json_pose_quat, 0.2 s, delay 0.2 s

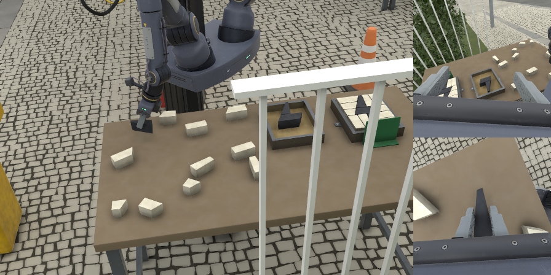R 82 -492 75, -36 -19 -91, -45 89 0, 26. L 317 142 433, 48 -83 -28, -88 -43 -22, 110. Base. Camera 1172 -1388 1052, -52 60 -61, 79 61 -7
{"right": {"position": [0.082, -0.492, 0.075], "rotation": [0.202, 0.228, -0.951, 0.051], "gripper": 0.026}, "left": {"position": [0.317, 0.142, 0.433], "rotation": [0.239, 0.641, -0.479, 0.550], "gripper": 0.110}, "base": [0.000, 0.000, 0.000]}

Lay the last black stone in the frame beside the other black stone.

{"right": {"position": [0.168, -0.477, 0.111], "rotation": [0.194, 0.356, -0.911, 0.077], "gripper": 0.000}}
